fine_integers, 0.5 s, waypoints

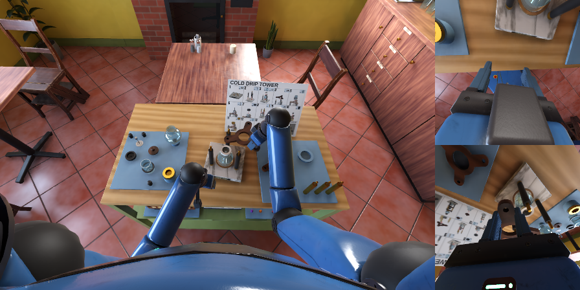R 552 -131 239, 19 17 -97, -68 73 -1, 31. L 397 72 151, 24 -10 -97, -16 -98 6, 67. Base. Head 3 57. Camera 100 3 917, 54 3 -84, 5 -100 0
55177,-13106,23882,-10640,26908,1315,3107,39664,7196,15118,30273,-2345,3775,6683,0,0,0,507,9956

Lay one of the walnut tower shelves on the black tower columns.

54608,-6001,24238,-12696,26064,1690,0,39654,7198,15127,30268,-2345,3778,6683,-1,-10,-3,489,9955
